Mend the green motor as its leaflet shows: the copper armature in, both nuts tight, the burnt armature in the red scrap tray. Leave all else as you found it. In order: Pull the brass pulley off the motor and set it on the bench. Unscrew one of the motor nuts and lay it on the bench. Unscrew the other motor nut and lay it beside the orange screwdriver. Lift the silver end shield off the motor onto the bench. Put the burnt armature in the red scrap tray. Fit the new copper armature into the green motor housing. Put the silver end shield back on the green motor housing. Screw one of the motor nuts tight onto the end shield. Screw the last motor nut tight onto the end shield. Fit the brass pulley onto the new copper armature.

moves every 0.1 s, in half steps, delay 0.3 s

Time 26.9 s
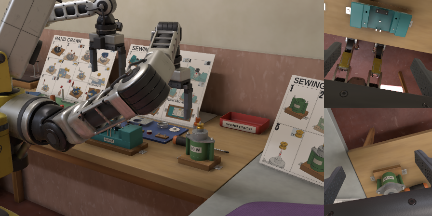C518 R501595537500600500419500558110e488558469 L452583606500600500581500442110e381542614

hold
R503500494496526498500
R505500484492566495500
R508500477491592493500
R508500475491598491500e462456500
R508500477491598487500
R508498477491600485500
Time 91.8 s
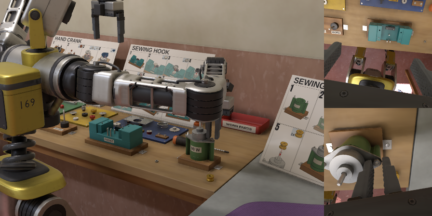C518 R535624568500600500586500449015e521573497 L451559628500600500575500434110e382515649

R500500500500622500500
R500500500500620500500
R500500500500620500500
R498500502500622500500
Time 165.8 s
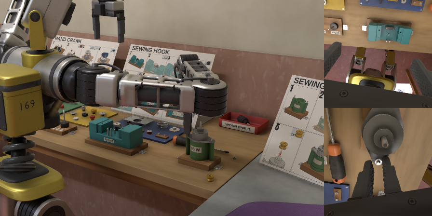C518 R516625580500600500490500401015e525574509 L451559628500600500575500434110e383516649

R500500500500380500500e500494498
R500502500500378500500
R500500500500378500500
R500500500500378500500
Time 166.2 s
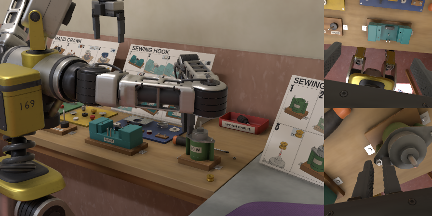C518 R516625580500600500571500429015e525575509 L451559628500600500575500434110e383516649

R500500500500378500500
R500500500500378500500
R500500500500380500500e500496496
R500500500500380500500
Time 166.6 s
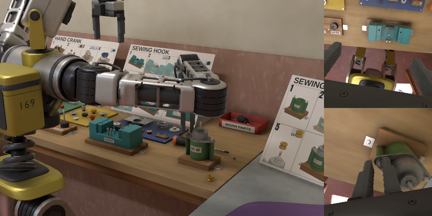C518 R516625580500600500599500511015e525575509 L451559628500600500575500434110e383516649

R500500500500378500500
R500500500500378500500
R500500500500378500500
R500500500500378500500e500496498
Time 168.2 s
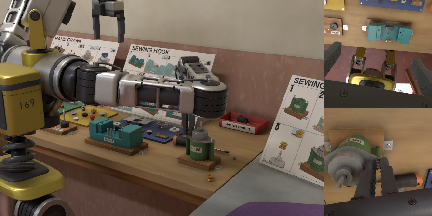C518 R517626580500600500407500537010e525575508 L451559628500600500575500434110e383516649

R500500500500546500500
R500500500500592500500e500496498
R500500500500610500500
R500500500500612500500
R500500500500612500500
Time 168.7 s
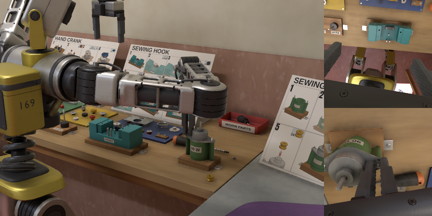C518 R517626580500600500413500549009e525575508 L451559628500600500575500434110e383516649

R500500500500612500500
R500500500500612500500e500498498
R500500500500612500500
R500500500500612500500
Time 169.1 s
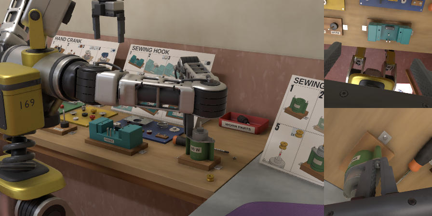C518 R517626580500600500476500597009e525575508 L451559628500600500575500434110e383515649

R500500500500610500500
R500500500502610500500e500494500
R500500502502612500500
R500500502500612500500
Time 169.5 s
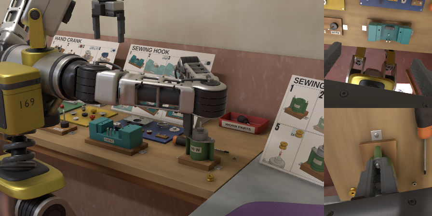C518 R517626580500600500555500584009e525575508 L451559628500600500575500434110e383515649

R500500500500612500500
R500500500500612500500
R500500500500612500500
R500500502500612500500
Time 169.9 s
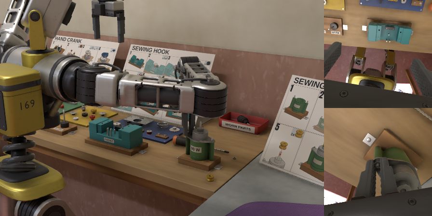C518 R517626580500600500598500518009e525575508 L451559628500600500575500434110e383516649

R500500502500612500500
R500500502500612500500e500496496
R500500500500612500500
R500500500500612500500
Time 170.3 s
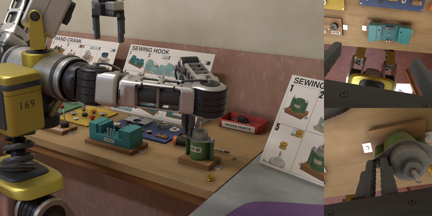C518 R517626580500600500580500440009e525576508 L451559628500600500575500434110e383516649

R500500500500612500500
R500500500500610500500
R500500500500608500500
R500500500500594500500e500496498
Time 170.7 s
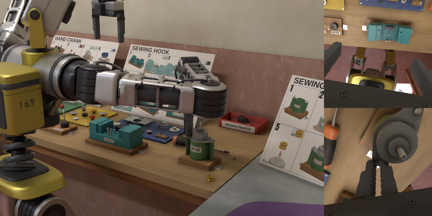C518 R517626580500600500510500401009e525575508 L451559628500600500575500434110e383515649

R500500500500576500510
R500500500500544500505
R500500500500516500500
hold
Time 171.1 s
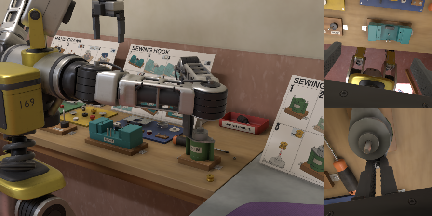C518 R517626580500600500439500420009e525576508 L451559628500600500575500434110e383515649

hold
hold
R500478500
R502452500500494500500
R514428501500458500500
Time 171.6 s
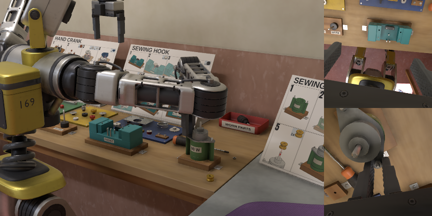C518 R517626580500600500425500434014e525575508 L451559628500600500575500434110e383515649

R532422501500418500500
R560450502500400500500
R580486504500398500503
R588522504500398500500
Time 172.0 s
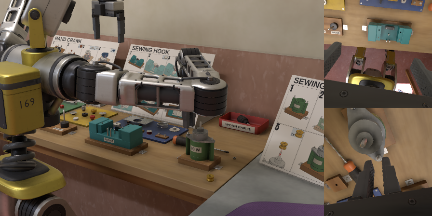C518 R518617580500600500434500425014e525573509 L451559628500600500575500434110e383515649

R588544502500398498500e502508504
R582564502500394498500e501508506
R576574503500392498500
R564586504500390498500
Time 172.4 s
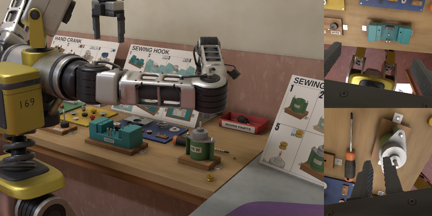C518 R533612581499600500501500400017e526572510 L451559628500600500575500434110e383515649

R554594501500390498503
R538590500500402498500
R522580500502418498500
R510554501502446498500
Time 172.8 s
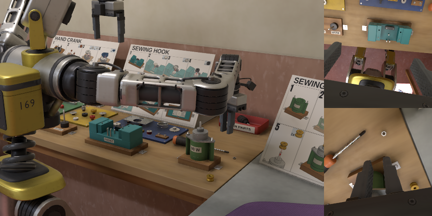C518 R549627581499600500571500430017e526575513 L451559628500600500575500434110e383516649

R504522500500476498500
hold
hold
R500516500500502500500
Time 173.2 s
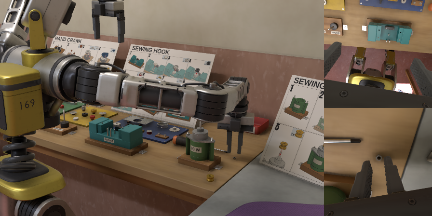C518 R554643581500600500598500482020e526580515 L451559628500600500575500434110e383516649

R502528500500504500500
R502524500
R502510500
hold
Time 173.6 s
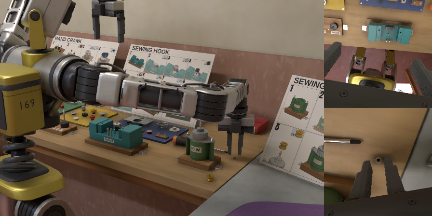C518 R555645581500600500599500484020e526581516 L451559628500600500575500434110e383516649

R498502500
R498500500500500500480
hold
hold
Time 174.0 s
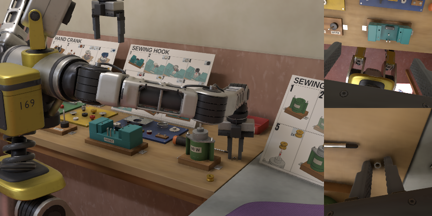C518 R555648581500600500599500483020e526582516 L451559628500600500575500434110e383516649

hold
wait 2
R500496500
R500490500500492500500
R498472498500458500500
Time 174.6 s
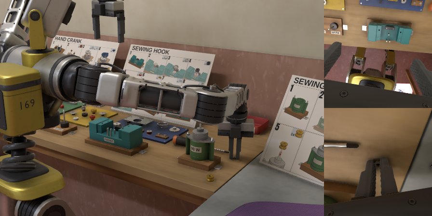C518 R555648581500600500599500483009e526582516 L451559628500600500575500434110e383516649

R496456496500420500500
R492446495500400500500
R487448493500394500500
R483450488500394500500
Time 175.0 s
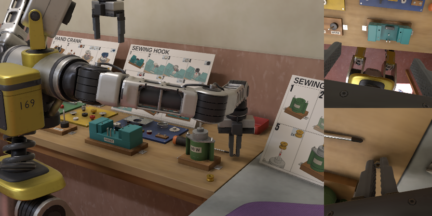C518 R555644581500600500600500503009e526581515 L451559628500600500575500434110e383516649

R477454484500396502500
R474456481498396502500
R470460479498396500500e495478471
R466464479500396500500
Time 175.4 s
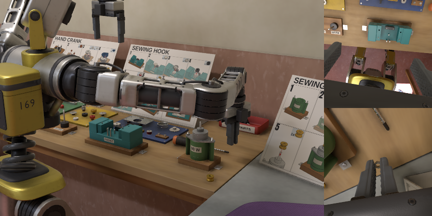C518 R552633579500600501569499572009e526578512 L451559628500600500575500434110e383516649

R464468477500396500500
R460474474500394500500
R458482472500398500500
R460496472500414500500
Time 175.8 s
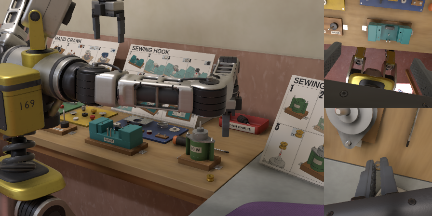C518 R545624575500600500500500600009e525574506 L451559628500600500575500434110e383516649

R466506477498436502500
R479508486498464502500
hold
R500500500500498500500
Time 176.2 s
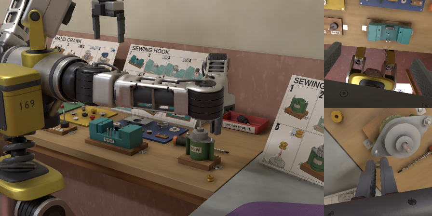C518 R536622569500600501437500578009e522573499 L451559628500600500575500434110e383516649

hold
hold
R500504500
R500508500
R500512500
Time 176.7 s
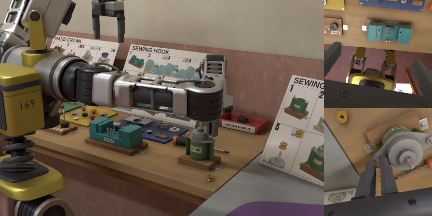C518 R535622568500600500429500570009e521573497 L451559628500600500575500434110e383516649

R500512500
R500510500
R500508500
R500506500
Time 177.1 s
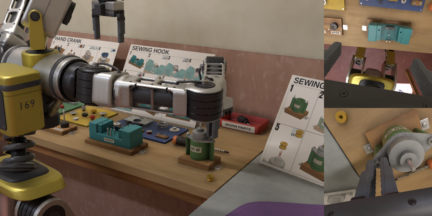C518 R535624568500600500429500571009e521573497 L451559628500600500575500434110e383516649

hold
hold
R500502500500546500500
R500502500500594500500
R500502500500614500500
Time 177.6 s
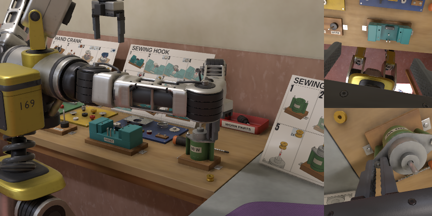C518 R535625568500600500429500571009e521574497 L451559628500600500575500434110e383516649

R500502500500616500500
R500502500500616500500e502494502
R500502500500616500500
R500502500502616500500
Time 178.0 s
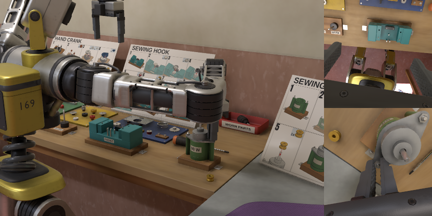C518 R535626568500600500476500597009e521574497 L451559628500600500575500434110e383516649

R500502500500616500500
R500502500500616500500
R500502500500616500500
R500502500500614500500
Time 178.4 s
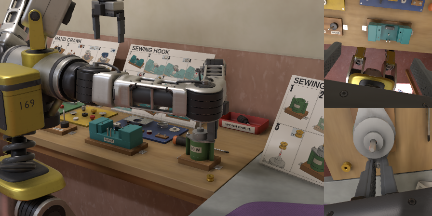C518 R535626568500600500557500582009e521573497 L451559628500600500575500434110e383516649

R500500500500614500500
R500502500502616500500e500494498
R500502500502616500500
R500502500500616500500
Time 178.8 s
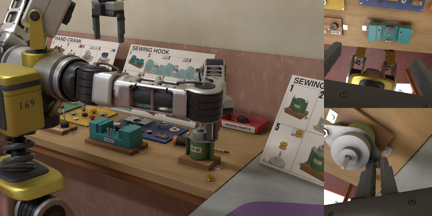C518 R535626568500600500599500512009e521574497 L451559628500600500575500434110e383516649

R500502500500616502500
R500502500500616502500
R500500500500616500500
R500500500500616500500
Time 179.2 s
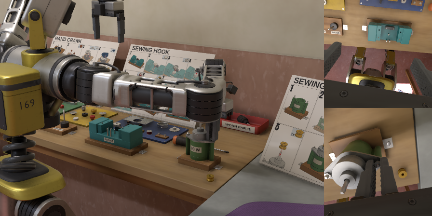C518 R535626568501600500574500433009e521573497 L451559628500600500575500434110e383516649

R500500500500616500500
R500500500500616500500
R500498500500614500500e502492500
R500498500500614500500
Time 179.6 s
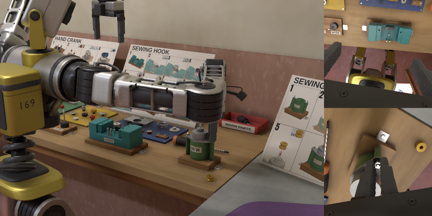C518 R535626568500600500499500400009e521574497 L451559628500600500575500434110e383516649

R500496500502608500500
R500496500502568500500
R500496500500526500500
hold
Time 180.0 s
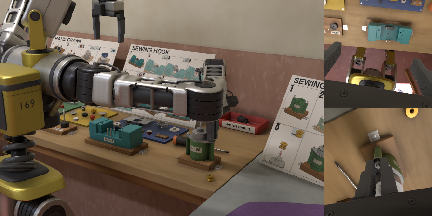C518 R535626568500600500425500434009e521573497 L451559628500600500575500434110e383516649

hold
R500496500500500500510
R500496500500500500506
R500498500500496500500
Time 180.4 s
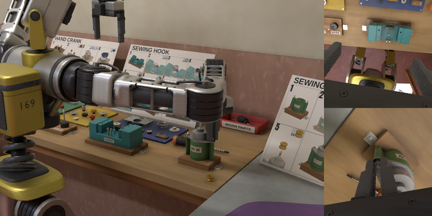C518 R535626568500600500408500460009e521573497 L451559628500600500575500434110e383516649

R500498500500474500500
R502494500500446500500
R502494498500414500500
R502498498500390500500
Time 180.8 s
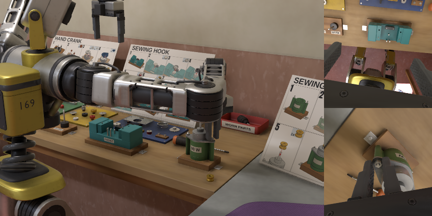C518 R535625568500600500409500460015e521573497 L451559628500600500575500434110e383516649

R500500498500380500500
R500500498500380500500
R500500500500380500500
R500500500500378498500e502492500
